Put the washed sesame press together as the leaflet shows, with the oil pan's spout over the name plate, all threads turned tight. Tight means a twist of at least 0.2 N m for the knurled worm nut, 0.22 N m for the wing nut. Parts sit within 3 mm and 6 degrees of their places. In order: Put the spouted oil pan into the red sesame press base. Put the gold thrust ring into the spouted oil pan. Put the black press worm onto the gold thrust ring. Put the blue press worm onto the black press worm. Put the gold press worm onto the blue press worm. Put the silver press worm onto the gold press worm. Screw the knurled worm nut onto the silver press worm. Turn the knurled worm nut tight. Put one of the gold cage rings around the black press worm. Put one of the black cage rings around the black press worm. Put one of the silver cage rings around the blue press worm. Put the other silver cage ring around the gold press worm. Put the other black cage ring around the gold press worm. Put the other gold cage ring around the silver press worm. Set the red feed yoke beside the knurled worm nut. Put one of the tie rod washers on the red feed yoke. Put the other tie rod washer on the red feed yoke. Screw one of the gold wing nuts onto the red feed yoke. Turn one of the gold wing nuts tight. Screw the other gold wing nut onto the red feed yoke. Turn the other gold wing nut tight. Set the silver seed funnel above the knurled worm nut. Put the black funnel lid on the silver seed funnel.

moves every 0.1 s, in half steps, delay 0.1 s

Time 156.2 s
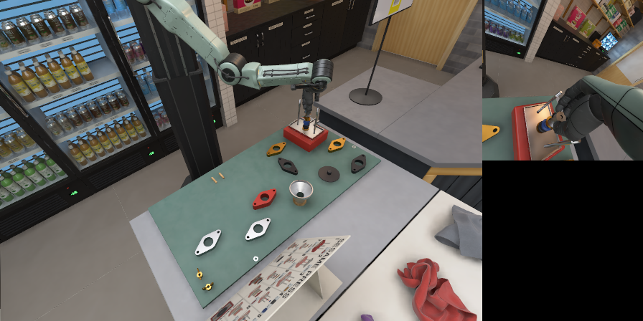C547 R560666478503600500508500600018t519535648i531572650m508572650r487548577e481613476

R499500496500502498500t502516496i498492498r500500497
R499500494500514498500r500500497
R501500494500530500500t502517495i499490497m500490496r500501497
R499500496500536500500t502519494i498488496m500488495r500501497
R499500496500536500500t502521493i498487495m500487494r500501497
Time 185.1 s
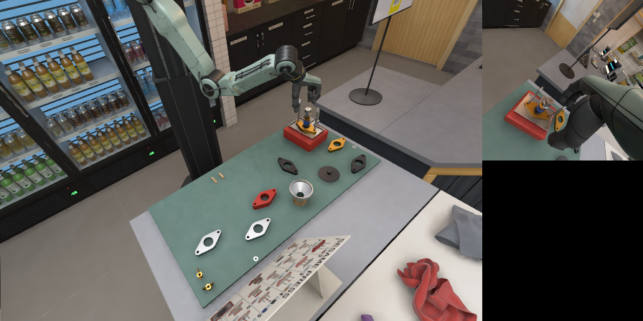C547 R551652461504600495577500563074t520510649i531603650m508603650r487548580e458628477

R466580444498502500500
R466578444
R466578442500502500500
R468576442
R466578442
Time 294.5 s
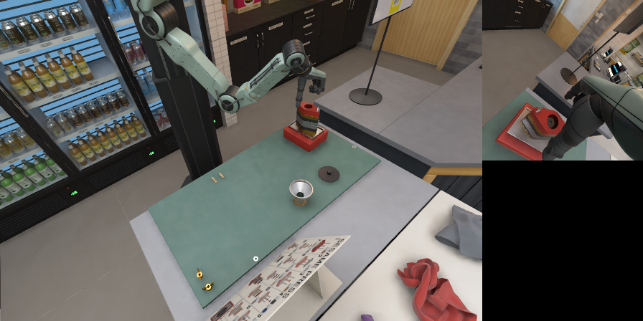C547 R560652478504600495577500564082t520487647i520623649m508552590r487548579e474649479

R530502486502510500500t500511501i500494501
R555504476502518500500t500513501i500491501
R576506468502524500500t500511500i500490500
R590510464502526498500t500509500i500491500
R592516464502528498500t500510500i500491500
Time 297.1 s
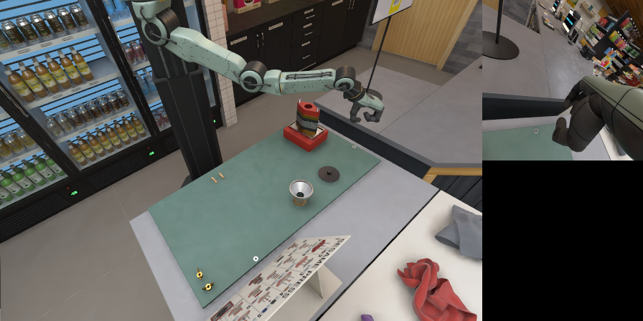C547 R615675455504600500600496505011t522535629i523578630m508552590r487548580e501623474

R500542500e500542500
R500538500e500544500
R498540500e500544500
R498542500e500542500
R500540500e500540500
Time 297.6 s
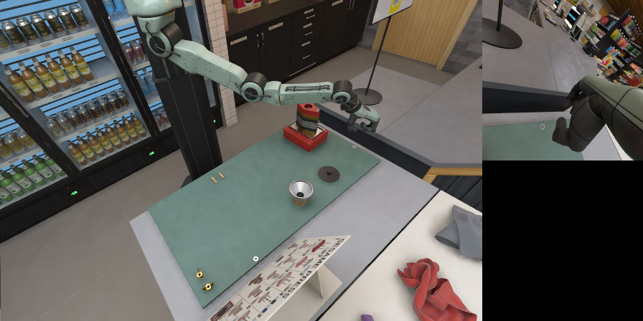C547 R615688455504600500600496506011t522535629i523578630m508552590r487548580e501635474

R500540500e500540500
R500534500e500540500
R500524500e500538500
hold
hold
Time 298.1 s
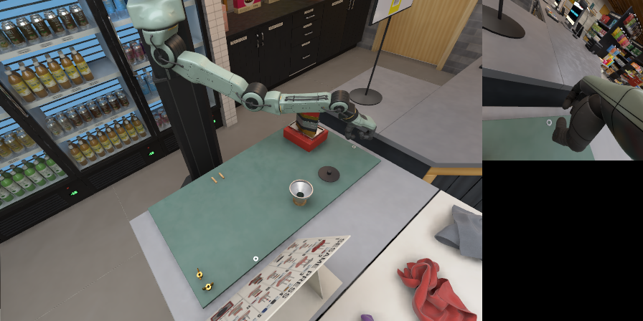C547 R615698455504600500600496505011t522535629i523578630m508552590r487548580e501646474

hold
hold
hold
hold
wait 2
R498510500500502500500
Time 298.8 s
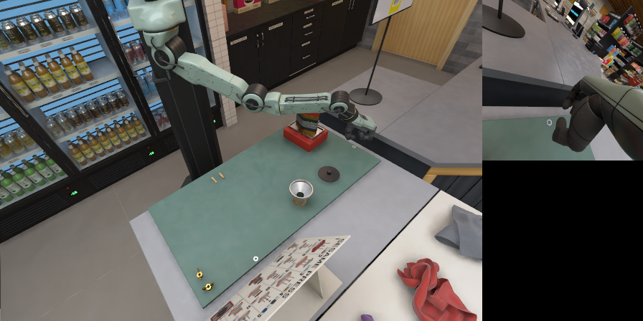C547 R615698455504600500600496505011t522535629i523578630m508552590r487548580e501646474

R500524502
R500542502
R500550502
R498548502
R500538502
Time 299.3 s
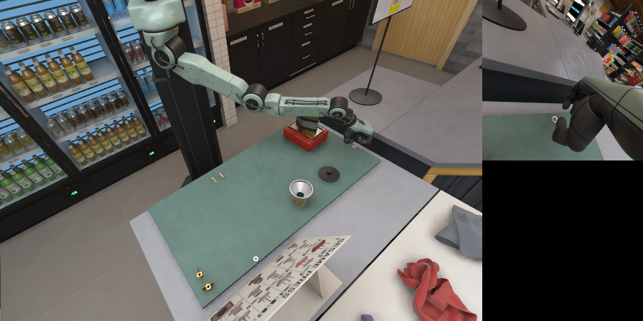C547 R615707456504600500600496505011t522535629i523578630m508552590r487548580e501646474

R500526500
R500516500
hold
hold
R500502500
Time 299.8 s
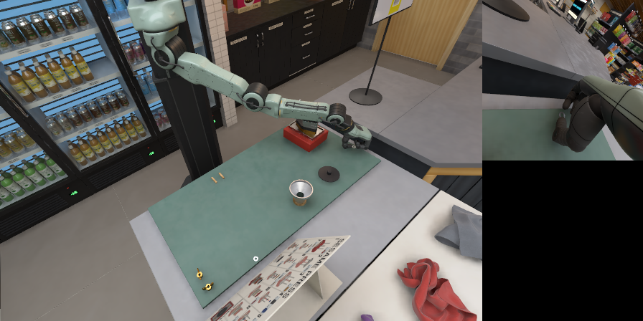C547 R615713456504600500600496505011t522535628i523578630m508552590r487548580e501645474

hold
Rt500501500i500498500
Rt500504500i500495500
hold
Ri501495500
Rt500502500i501495500
Ri501495500
Rt500502500i500495500
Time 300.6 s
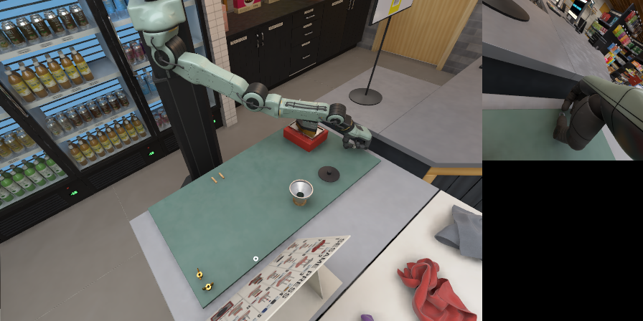C547 R615713456504600500600496505004t522539628i524571631m508552590r487548580e501645474

Rt500503500i500495500
Rt500499500i500498500
R498504498t500501499i500498499m500500499r500500499
Rt501503498i501497498m500499496r500500496
hold
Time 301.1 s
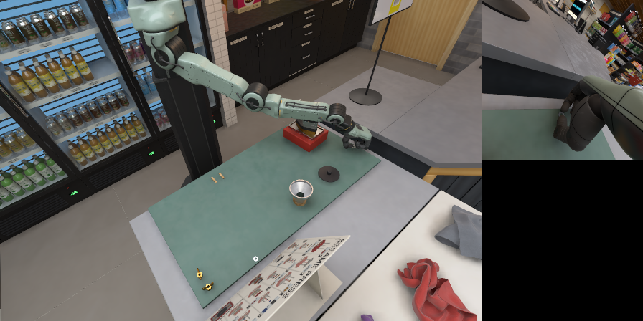C547 R615713456504600500600496505002t522540628i524568631m508552589r487548580e501645474

Rt501505499i501496499m500500496r500500496
Rm500500496r500500497
Rt500504499m500500496r500500497
R500502500i500496498m500500496r500500497
R500494500t500504498m500500496r500501497e500488500
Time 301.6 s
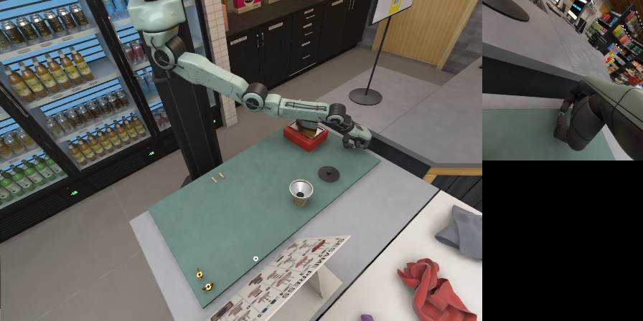C547 R615713456504600500600496505001t522540629i525568631m508552582r487548573e501645474

R500480500e500474500
R500462500m500501498r500501498e500464500
R498448500t500503499i500497499m500501500r500501499e498462500
R498444500m500501502r500501501e498460500
R500452500r500500502e500456500
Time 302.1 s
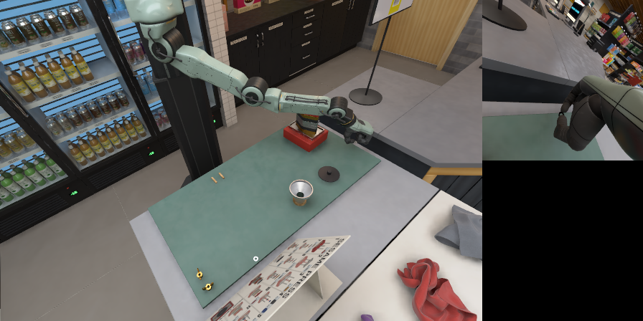C547 R615703456504600500600496505001t522540629i524568631m508553579r486550570e501639474

R500458500m500500502e502456500
R500460500e502456500
R500462500e502456500
R500468500e502456500
R500482500e502470500
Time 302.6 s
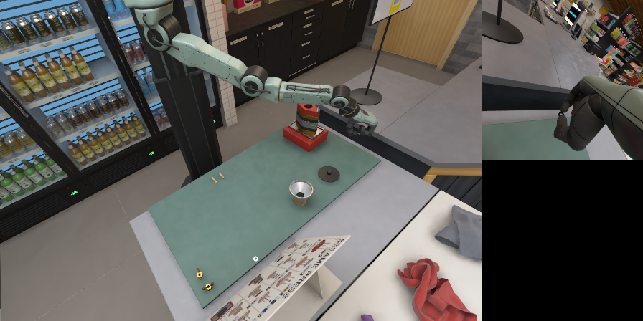C547 R615692456504600500600496505001t522540629i524568631m508553581r487550572e501626474

R500496500
hold
hold
hold
R490490503
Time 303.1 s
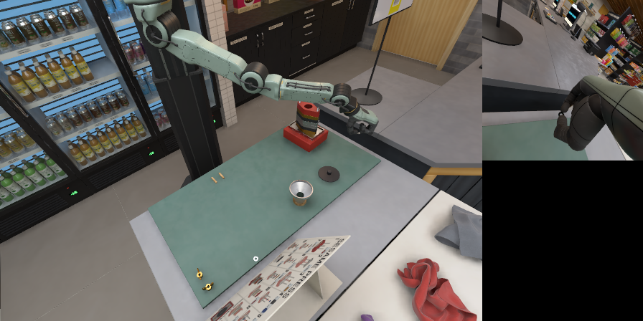C547 R615691456504600500600496505001t522540629i524568631m508553581r487550572e501623474

R481480509
R472474514
R468468516
R464466519i501497498
R460462519500498502500i501496498
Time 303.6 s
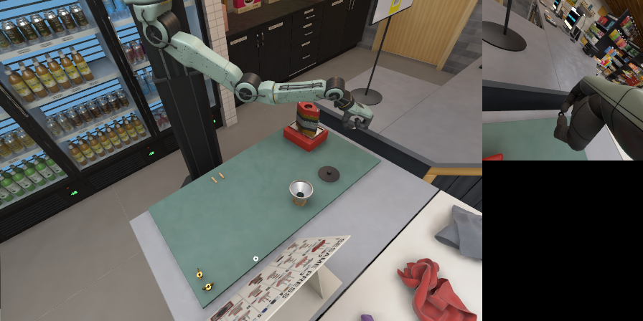C547 R609684459505600500600495504001t522540629i524568631m508553581r487550572e495635477

R455456524t501505498i501495497m500500499r500500499
R449448527502498502500m500500498r500501498
R443442530
R436436533500498502500i501495498m500501498
R432436533r500500499
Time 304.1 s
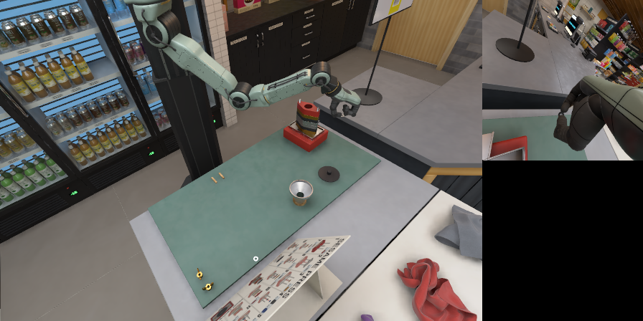C547 R595671466505600500600495506001t522540629i524568631m508553579r486551570e486646480

R430438534500496502500
R424448538503494504500
R419458541503492504500
R415470542501484504500
R413482544501474504500
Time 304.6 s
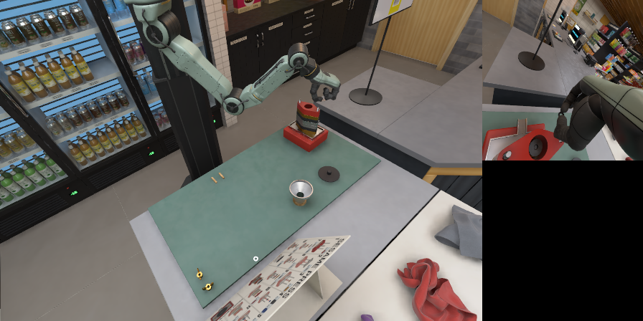C547 R574656476506600500599494511002t522540629i525568631m508554578r487551570e478655484

R417498543501472504500
R422508539503472504500
R441510528503478504500
R464508517500486502500
R483506510500492502500
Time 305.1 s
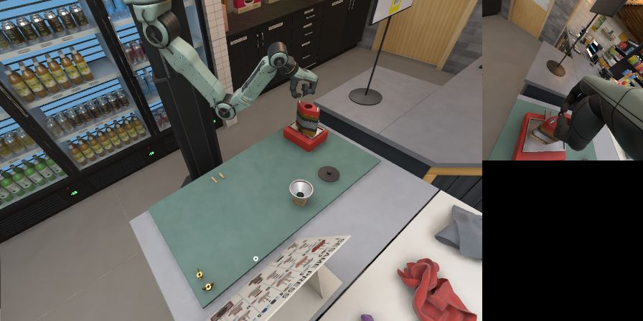C547 R554656486505600501594495533002t522540629i525568631m508554578r487551570e468663486

hold
R500500500t500504498i500497498m500499501r500500501
R500498498502500502500m500499502r500499502
Rm500499502
R500500500m500500502r500499502
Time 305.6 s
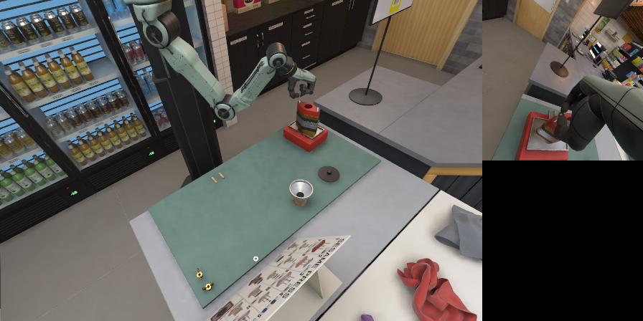C547 R552657487504600502594496535001t522540629i524568631m508553580r487550571e467663486

hold
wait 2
R500502500
R500504500
R500506498
R502508498
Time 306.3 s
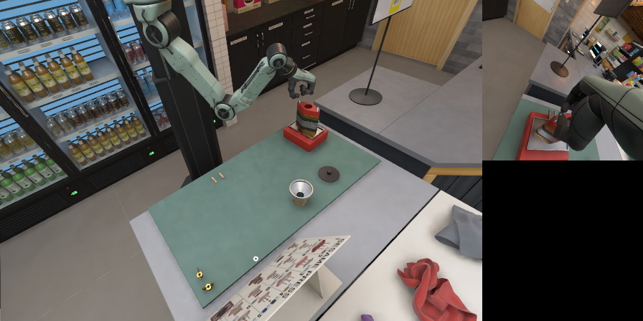C547 R553657487504600502594496535001t522540629i524568631m508553581r487549572e467663486

R502510498
R502512498
R500510498
R500508500
R500506500
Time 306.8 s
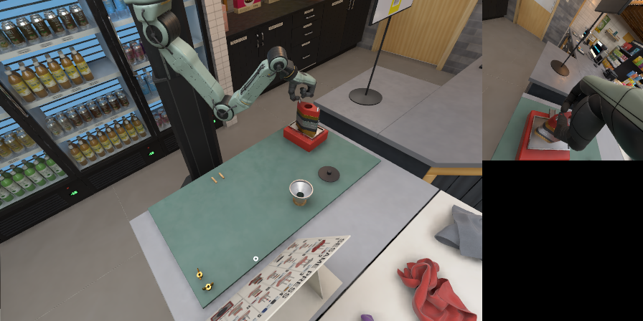C547 R553660486503600502594496535001t522540629i524568631m508553581r487549572e465664486

R500504500
hold
hold
R500504500
R500510500
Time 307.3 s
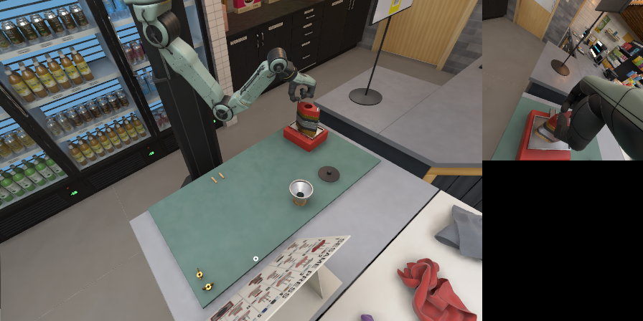C547 R553661486504600502594496535001t522540629i524568631m508553581r487549572e465665486

R500512500
R500512500
hold
R500502500
hold
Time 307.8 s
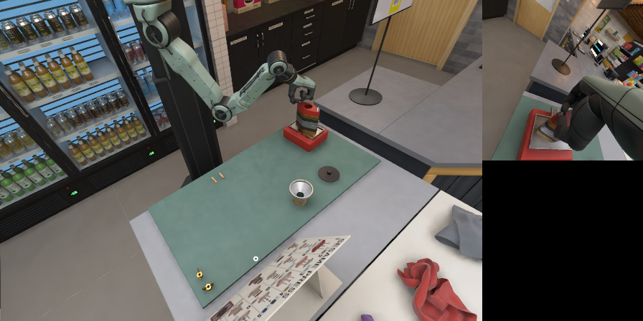C547 R553664486504600502594496535001t522540629i524568631m508553581r487549572e463665487

hold
Rt500502499i500498499
Rt500499500i500499500
Ri500501500
Rt500499500
Rt500498500i499504500m500500502r500500502
Rt500495500i499507500m500499504r500499504
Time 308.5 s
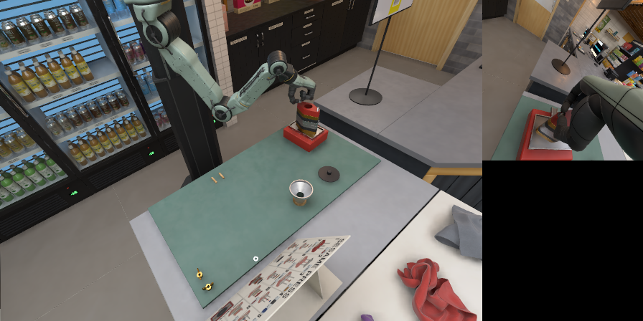C547 R553664486504600502594496535003t522539629i524569631m508553581r487549573e463665487

Rt500494500i499508499m500500506r500499505
Rt500497500m500499504r500500504
Rm500500503r500500503
Rt500501499m500500502
hold
Rt500501500
Rm500500501
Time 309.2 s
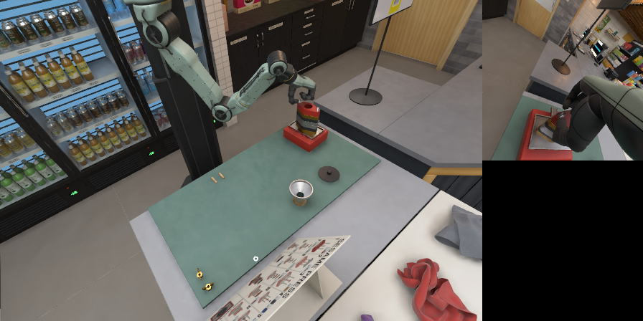C547 R553664486504600502594496535011t522535629i523578630m508552589r487548579e463665487

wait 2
R500484500
R500464500
R500438498
R499418494500502500500
R500424470500510500500
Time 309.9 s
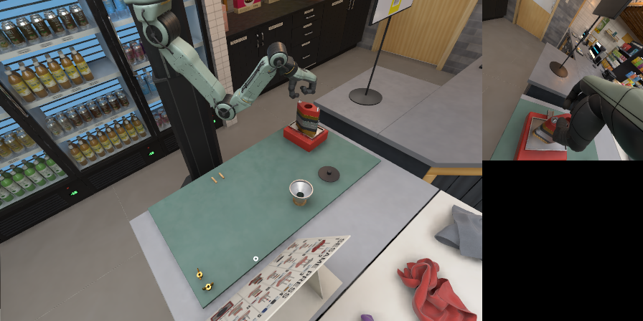C547 R553654486504600502594496535010t522535629i523578630m508552590r487548579e468663486

R503446443500518500500
R505472417500526502500
R505492399500534502500
R502502395500534500500
R496506396498532498500
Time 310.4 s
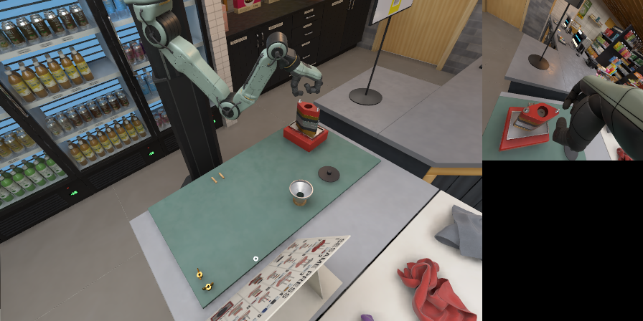C547 R554644466504600501599496512010t522535629i523578630m508552590r487548579e474656477

R486514397498528500500
R481520404498526500500
R479522418498530500500
R477522432498536500500
R469526432498538498500
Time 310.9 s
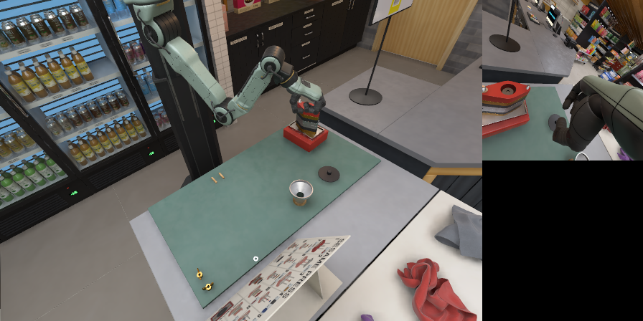C547 R550648440503600500599497483010t522535629i523578630m508552590r487548579e469656468

R462532424498536498500
R456538415498536500500
R456540411498536500500
R456540413500536500500
R454540415500536500500
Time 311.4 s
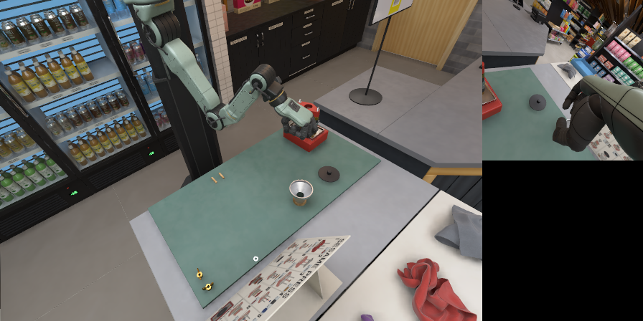C547 R539658417504600499587496450010t522535629i523578630m508552590r487548579e460661466

R454540413498536500500
R456540411498536500500
R456540413498536500500
R456540413498536500500
R456540413498534500500
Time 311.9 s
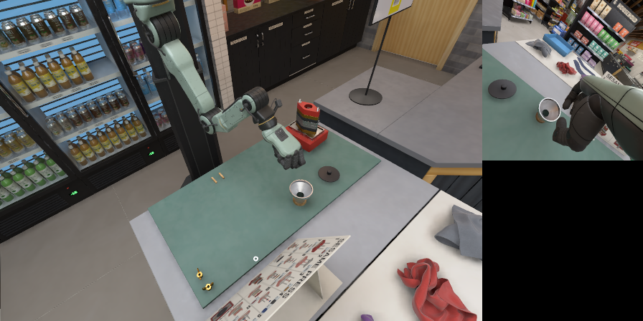C547 R526669392503600498565496424010t522535629i523578630m508552590r487548579e453664463

R456540413498534500500
R454540411498536500500
R456538411498536500500
R456538413496536503500
R458538413496536503500
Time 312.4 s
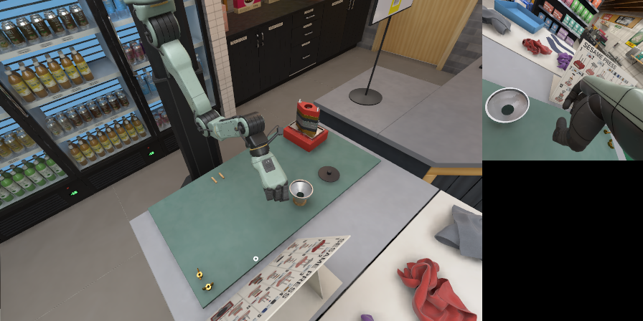C547 R514680368502600498536497407010t522536629i523578630m508552590r487548579e449662457

R456540413498536500500
R456538411498536498500
R456538411498536500500
R458538413498536500500
R461536418496534501500
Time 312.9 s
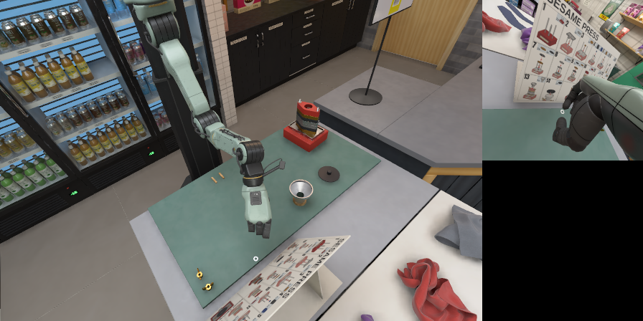C547 R501691343500600497502497400010t522536629i523578630m508552590r487548579e450656446

R462534424496530501500
R472524441498524500500
R483514462498516500500
R494506483
hold
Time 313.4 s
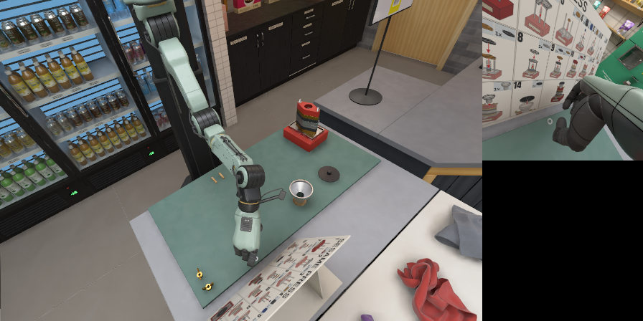C547 R493698327499600497479497402010t522536629i523578630m508552590r487548579e452645434

hold
hold
hold
R500512500
R500526498500502500500
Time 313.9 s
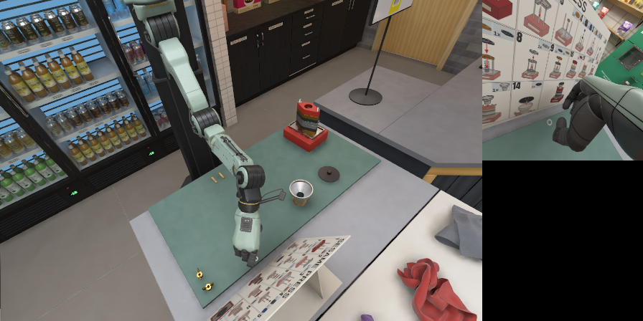C547 R493698327499600496479496402010t522536629i523578630m508552590r487548579e452645434

R500542498
R502552498
R500548498
R500536498
R500526500
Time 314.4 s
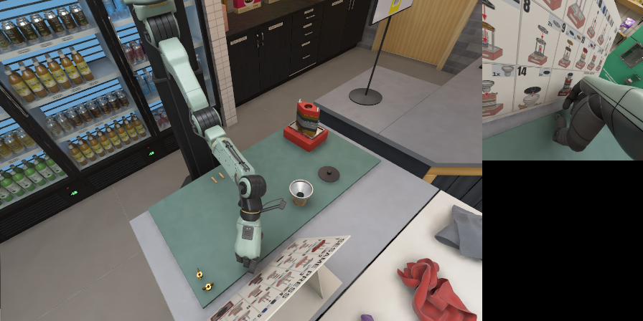C547 R493710326499600497479496402010t522536629i523578630m508552590r487548579e453643433

R500518502
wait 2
Rt501499500
hold
Rt501500500i500499500
Rt500504501i500495501
hold
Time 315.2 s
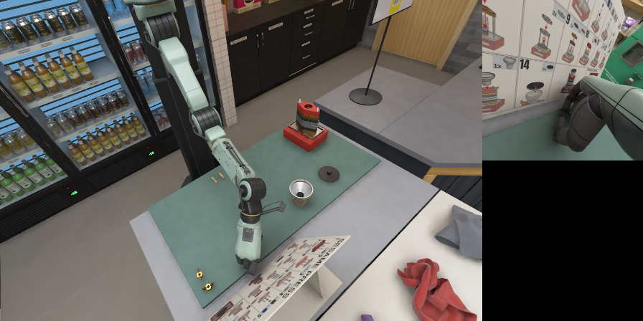C547 R493713326499600496479496402010t522536628i523578630m508552590r487548579e453642432

Ri501495500
R500504500t500502500i501494500
Ri501494500
Ri500495500
Rt500503500i500495500
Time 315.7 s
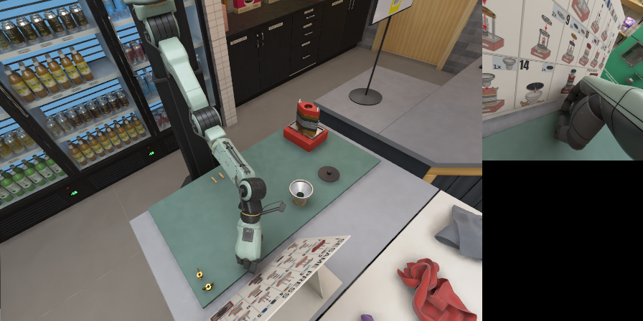C547 R493713326499600496479496402002t522540629i524570631m508552590r487548579e453642432

Rt500499500i500499500
R500502502t501502498i501498498m500500499r500500499
Rt501503498i501497498m500499496r500500496
hold
Rt500504499i500496499m500500496r500500496
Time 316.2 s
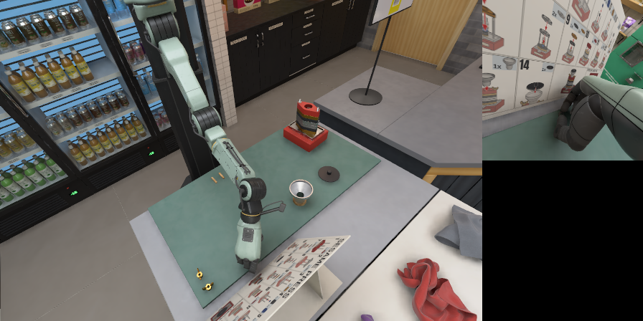C547 R493713326499600496479496402001t522540629i525568631m508551587r487548577e453642432

Rm500500496r500500497
Rm500500496r500500497
Ri501496498m500500496r500501497
R500496500
R500490500m500501497r500501498
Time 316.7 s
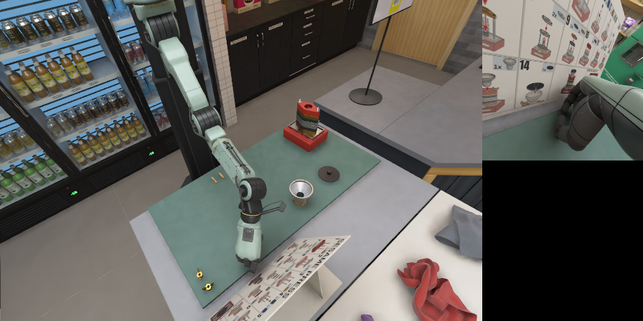C547 R493713326499600496479496402001t522540629i525568631m508552581r487549571e453642432

R500476500
R500466502500498500500m500501498r500501498
R506450511500494500500
R514438526500488500500
R524446547500476500500
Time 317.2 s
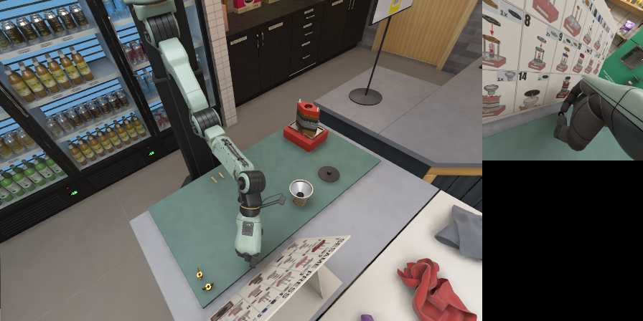C547 R494703328500600496482496402002t522540629i525568631m508553578r487550569e452645435

R534462562500468500500
R540468573502462502500
R543466581502458502500
R546464587502456500500
R546462589502456500500
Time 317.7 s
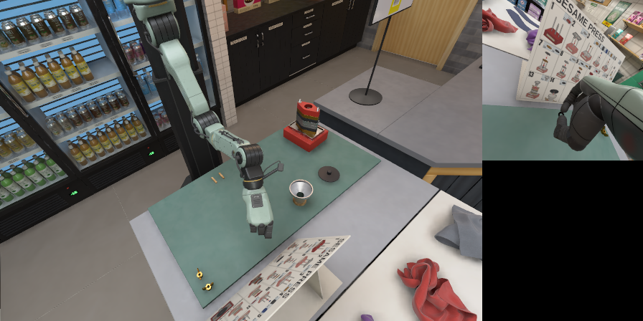C547 R504692347500600495515495401002t522540629i525568631m508553578r487550569e449657447

R548462588502454500500
R548462586502454500500
R548462586502456500500
R548462586502456500500
R548462588504454499500
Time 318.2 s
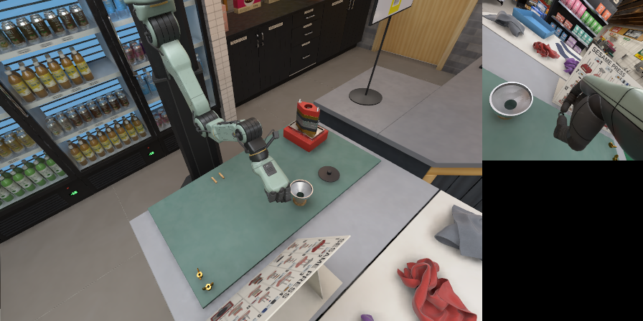C547 R517681371502600495555495416002t522540629i525568631m508553578r487550569e448663457

R548462588504454499500
R548462586502456500500
R548462586502456500500
R548460588504454499500
R548460588504454499500
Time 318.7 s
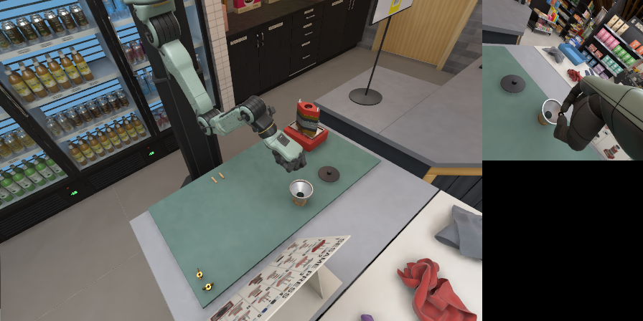C547 R530671396504600497584495447002t522540629i525568631m508553578r487550569e451664461

R548462586502454500500
R548462586502454500500
R548460586502454500500
R548462588502452502500
R548466584502448502500
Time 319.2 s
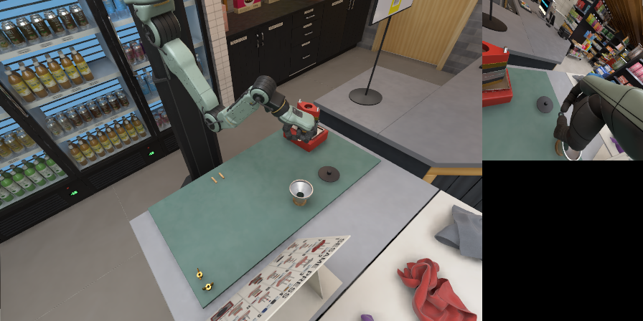C547 R543660420504600498599496488002t522540629i525568631m508553578r487550569e459660462

R542474575502446500500
R542482575504450499500
R548486584504460499500
R551492592502466500500
R551500594500464500500
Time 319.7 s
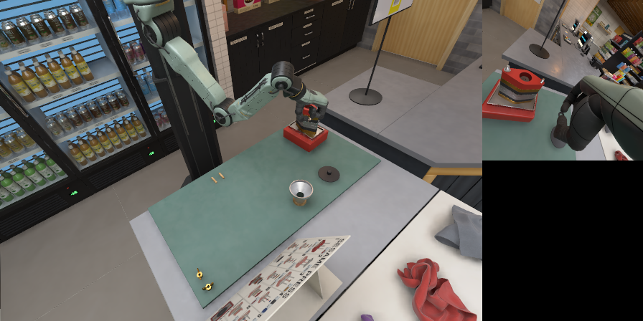C547 R556654443504600501595496531002t522540629i525568631m508553578r487550569e470654463

R549508592502460500500
R546512587502460498500
R538514570502466498500
R527510549502474500500
R516504526502486500500
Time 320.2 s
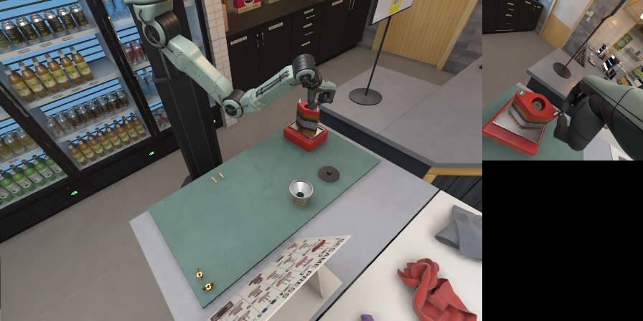C547 R568657466503600502578497562002t522540629i525568631m508553578r487550569e480649470

R505500509
hold
R498500500500500498500
R500500500
hold
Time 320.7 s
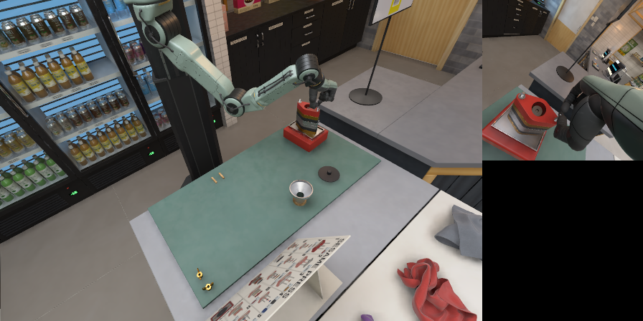C547 R569657468503600503576496565002t522540629i525568631m508553578r487550569e481648471

hold
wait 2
R500502498
R502506498
R502508500
R502508500
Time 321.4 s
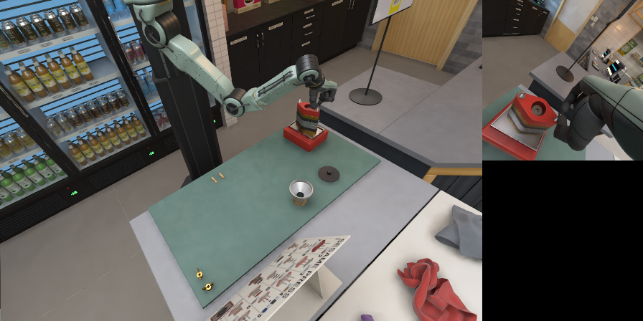C547 R569658468503600503576496565002t522540629i525568631m508553578r487550569e481648471

R500508500
R500508500
R500508500
R500508500
hold
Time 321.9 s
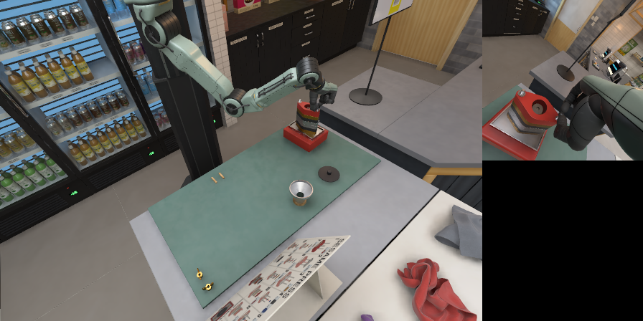C547 R569660468503600503576496565002t522540629i525568631m508553578r487550569e480649472

hold
hold
R500506500
R500510500
R500512500
R498510500
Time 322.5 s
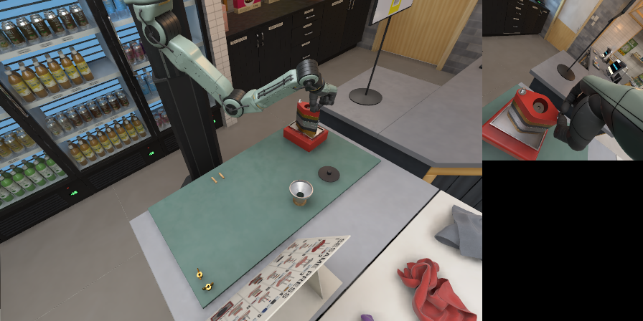C547 R570662468503600503576496565002t522540629i525568631m508553578r487550569e480650472

R498506500
hold
hold
Rt500502499i500498499
Rt500501500i500499500
R500500500t500499500i500501500
